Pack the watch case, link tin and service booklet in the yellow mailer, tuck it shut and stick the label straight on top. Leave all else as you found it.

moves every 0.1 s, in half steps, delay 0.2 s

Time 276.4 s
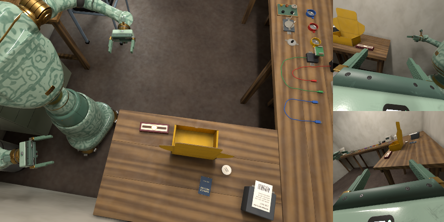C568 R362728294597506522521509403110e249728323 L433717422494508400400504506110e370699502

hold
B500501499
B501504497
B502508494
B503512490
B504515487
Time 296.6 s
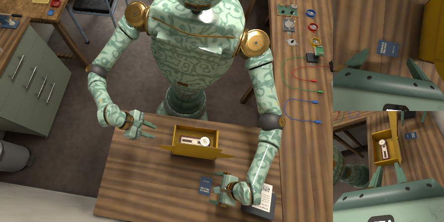C568 R481711307570571490485500401034e414695375 L547746251459591511526500597108e598692311

hold
L496514501500498500500
L492530503
L485544504500498502500
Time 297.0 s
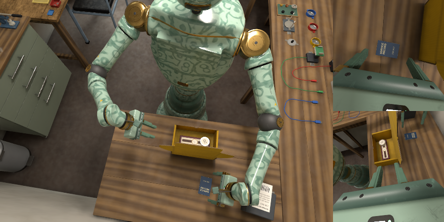C568 R481711307570571490486500401034e414695375 L546747251460591511526500597108e597692311

L483550504500496502500
L483546504
L487538504
L490528503498498500500
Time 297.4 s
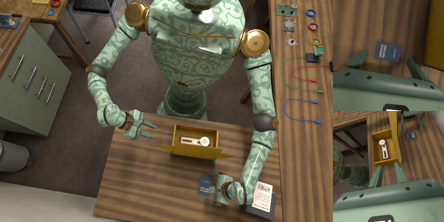C568 R481711307570571490485500401034e414695375 L543757252459590511524499597108e593696312

L494522501
L496512501
hold
L500502502500500500470
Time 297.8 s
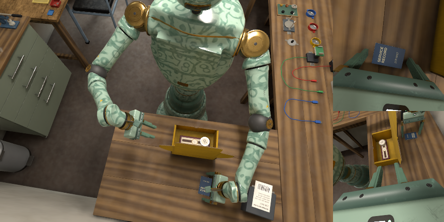C568 R481711307570571490486500401034e414695375 L541763252458590510523500597108e590698313

hold
hold
hold
L498492500
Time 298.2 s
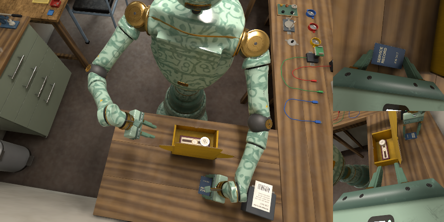C568 R481711307570571490486500401034e414695375 L541763252459590510523499597083e590698313

L498474500498500500494
L504448501
L512426502498498498500e538484499
L523412505497496495500
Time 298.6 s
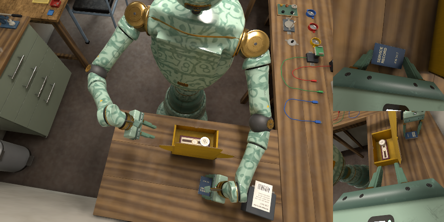C568 R481711307570571490485500401034e414696375 L541757252459591509523500597083e593697312

L535406511497496495500
L542406516498496498500
L547408523498496498500
L550410529
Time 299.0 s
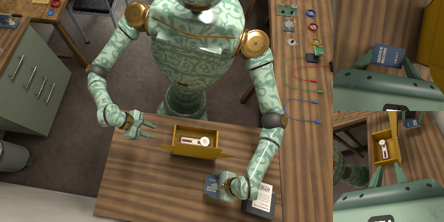C568 R481711307570571490486500401034e414696375 L548737254461592505519503598083e606691313

L549412537500498498500
L548416545500498498500
L547418551498498498500e559470528
L544424561500498498500
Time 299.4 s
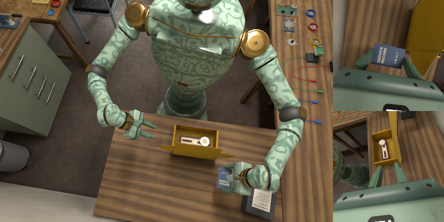C568 R481711307570571490486500401034e414696375 L557721260463593503517504598083e617685316

L540430572500498498500
L528440585500498500500
L517452593502498500500
L500472599502498500500
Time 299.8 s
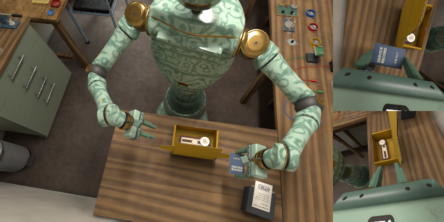C568 R481711307570571490486500401034e414695375 L567703277464593500515506599083e634676326

L480492600502498500500
L459514591
L442532579504500503500
L429546563
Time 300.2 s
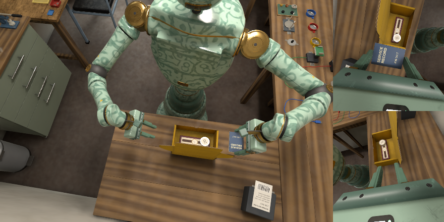C568 R481711307570571490486500401034e414695375 L564700295465594499514506599083e640674332

L423556546503500505500
L419562531e446566470
L419566519501500504500
L418568509503500505500
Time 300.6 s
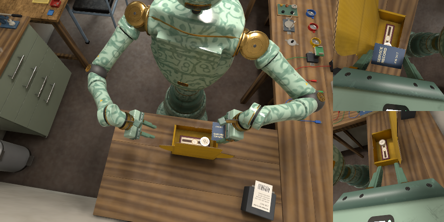C568 R481711307570571490486500401034e414695375 L547713307463593501513504599083e632686328

L421568501
L426568496501502504500
L433568489503502505500
L447560489503502505500
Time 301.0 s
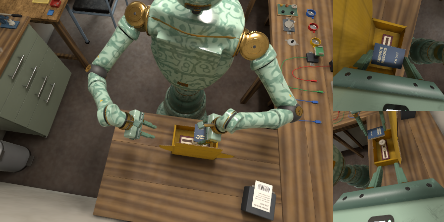C568 R481711307570571490486500401034e414696375 L530729308461592504514502599083e618698323

L467546491501502504500
L485528494501500504500
L496512497
hold
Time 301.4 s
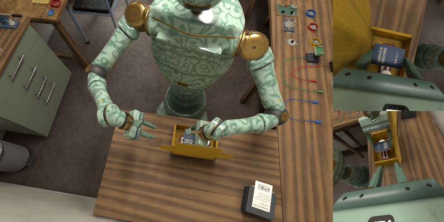C568 R481711307570571490486500401034e414696375 L522739306459591506515500599083e612703323

hold
hold
L500520502
L498542502
L494558501e493530521
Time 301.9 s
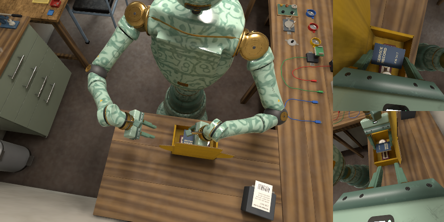C568 R481711307570571490486500401034e414696375 L521740306458591506515500599083e612705324

L494562501
L496552501
L500534500500498500510
L500516500500498500509
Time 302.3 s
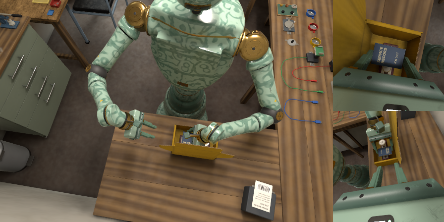C568 R481711307570571490486500401034e414695375 L520753306458591507515500599083e610710328

hold
hold
L500496500
L500478500
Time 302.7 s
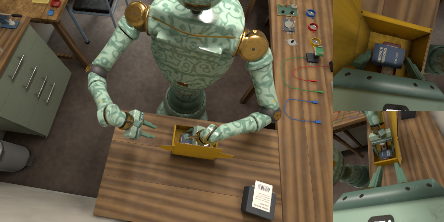C568 R481711307570571490486500401034e414695375 L520756306458591506514499599092e610711329

L502458500
L504436501498502500500
L509422505496504499500
L534424515492508499500
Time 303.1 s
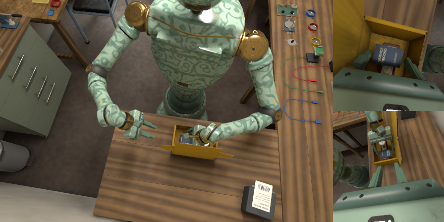C568 R481711307570571490486500401034e414696375 L520750306458591506514500599092e611708326

L565434525490512501500
L587446528492512503500e586458532
L596456524495510505460
L597460512499508508460
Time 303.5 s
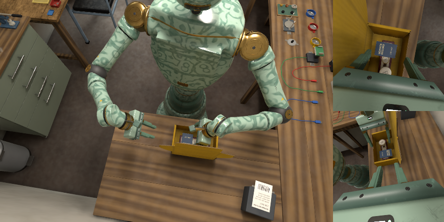C568 R481711307570571490486500401034e414695375 L530734309458591503520507598092e624699328

L599460502501506510460
L597458487503504510482
L591456472506502513500
L581456453508498517500
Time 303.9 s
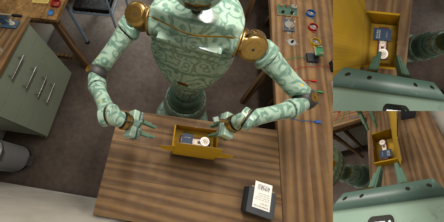C568 R481711307570571490486500401034e414695375 L551725311453588503525510596034e644681341

L571456439509496519500
L558458433513492524500
L548464434515490524500
L539476453515488520500
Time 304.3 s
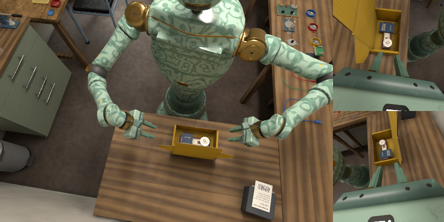C568 R481711307570571490485500401034e414695375 L568715300441581508523507597034e651664347

L532488476512490514500
L518496490507494507500
L504500499
hold
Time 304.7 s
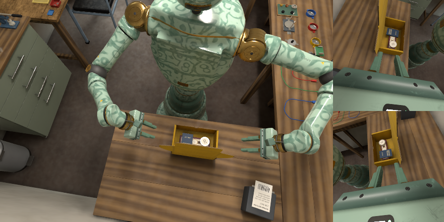C568 R481711307570571490486500401034e414695375 L576710291430571510515501599034e651663348

L500500502
L500498502
R502490502e494480501 L500490502e500494502
R502474502e487454504 L500476502e500484502
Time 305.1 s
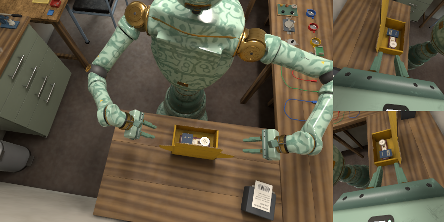C568 R481711307570571490486500401034e414695375 L576710291430571510514500599034e651663348

R500458502e487436504 L500460502e499476504
R500450502e490430503 L500450502e499474504
R500450502e494436503 L500450502e499474504
R500458500e497444504 L500458500e499476504
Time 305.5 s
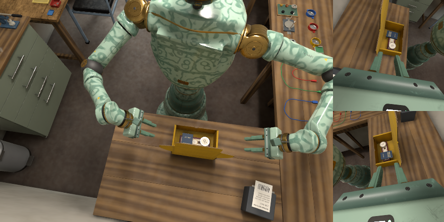C568 R481703308570571490485500401034e411683376 L576702291430571510514500599034e651659348

R500462500e499448504 L500462500e500476502
R500462500e499450504 L500462500e498476502
R500460502e499450504 L500462502e498474502
R500462502e499450504 L500462502e498472502
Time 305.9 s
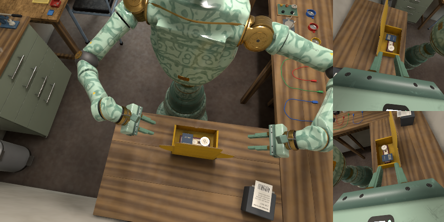C568 R481694307570571490485500401034e411671376 L576693291430571510514500599034e651653349

R500462500e499448504 L500462500e498470502
R500466500e499450504 L500466500e498470500
R500476500e499456504 L500476500e498474500
Re500474502 Le498486500
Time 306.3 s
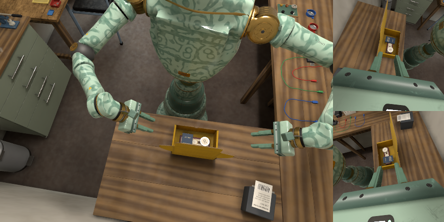C568 R481687307570571489485500401034e411663377 L576686291430570510514500599034e651649349

hold
hold
hold
hold
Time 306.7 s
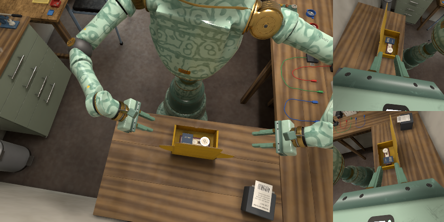C568 R481685307570571490485500401034e411657377 L576685291430571510514500599034e650645349

B499501501
B495505509
B488511522
B481517536
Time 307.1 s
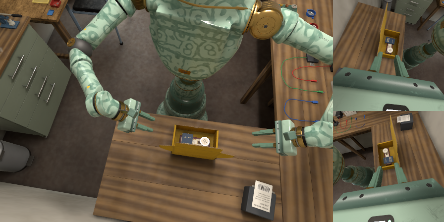C568 R482685307570571490486500401034e411657377 L577684292430571510514500599034e650645349

B476522544
B474523547
B475521544
B480517535
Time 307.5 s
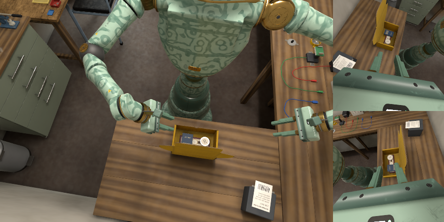C568 R505685309570571498497500400034e424657371 L601684304429571502503500600034e665645366

B488511522
hold
hold
hold
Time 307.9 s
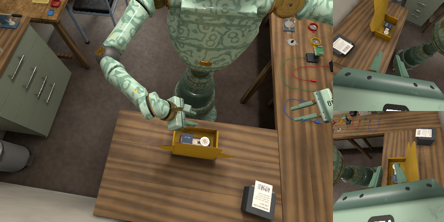C568 R523685313570571504506500400034e439657366 L619684316429570495493500600034e679645387

hold
hold
hold
hold
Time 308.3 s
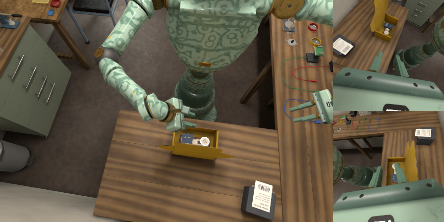C568 R522685312570571504506500400034e439657366 L618684315429571496494500600034e679645387

hold
hold
hold
R486512496 L487508490
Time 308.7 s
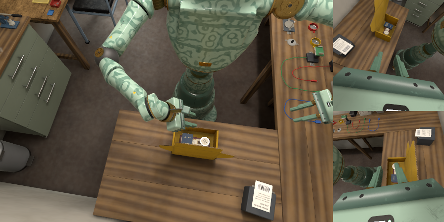C568 R522685312570571504506500400034e439657366 L618684315429571496494500600034e679645387

R467526489500502500500 L469520477500502500500
R444544482500506500500 L449534462498506500500
R431554476500510498500 L434542452498508500500
R421560473500510498500 L425548447498508500500
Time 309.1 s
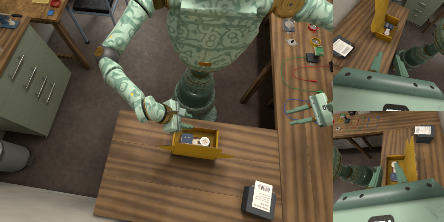C568 R516690310570571502504500400034e437658368 L612689311429570497496500600034e675654381

R418560468500512500500 L425550443498508500500
R418558464500512500500 L425552443498510500500
R419556460500512500500 L425552443498510500500
R423556461500512502500 L425552441498510498500
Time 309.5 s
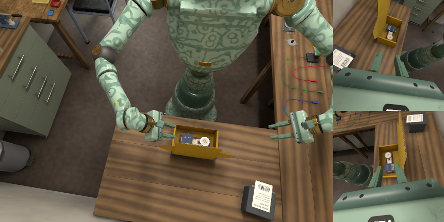C568 R498704303571570497495500400034e434662373 L596700299429570502503500600034e661667365

R432552464500512502500 L427550441498510498500
R451542473500510500500 L431548446498510500500
R472532484500506500500 L436544453500508500500
R491518493 L452536467500504498500
